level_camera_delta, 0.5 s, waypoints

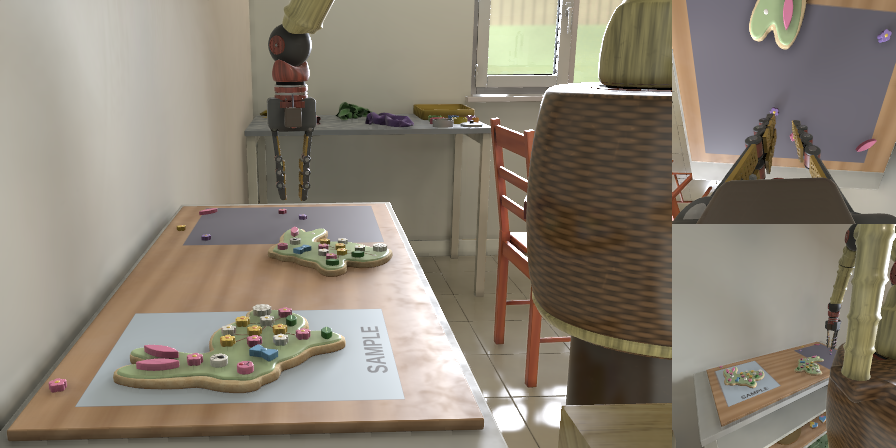R -88 282 1359, 0 100 0, -99 0 -15, 26. Base. Camera 353, 0 25 97, 100 1 0

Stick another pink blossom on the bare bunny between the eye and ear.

R478512540501513501500 B500500500
